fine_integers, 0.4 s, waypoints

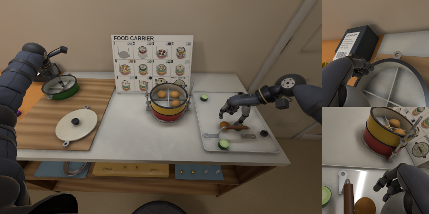R 520 -197 927, -21 7 -97, 33 94 0, 31, tips 15 15 124, 15 78 125, 6 43 74, -10 40 66, -21 40 59. L 596 689 940, 0 0 -100, -55 -83 0, 96, tips 15 15 121, 21 -109 122, 4 -109 124, -12 -110 120, -28 -107 100. Base. Head 12 48. Camera 127 16 1382, 66 14 -74, 21 -98 0
51958,-19685,92705,-4875,-28763,-559,3078,1494,1487,12435,1540,7790,12546,625,4341,7390,-952,3996,6557,-2149,3961,5907,59580,68866,94036,30068,-9104,8,9600,1514,1505,12121,2078,-10874,12231,411,-10945,12376,-1236,-11025,12015,-2804,-10691,9982,0,0,0,2098,8364

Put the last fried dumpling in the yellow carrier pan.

51952,-19670,88528,-4896,-28776,-559,3539,1494,1187,12435,1540,8190,12546,627,4342,7400,-954,4000,6510,-2136,3964,5892,59573,68882,94030,30067,-9103,11,9600,1523,1512,12119,2075,-10891,12225,413,-10922,12410,-1239,-11022,12019,-2813,-10693,9981,-1,0,-3,2096,8364
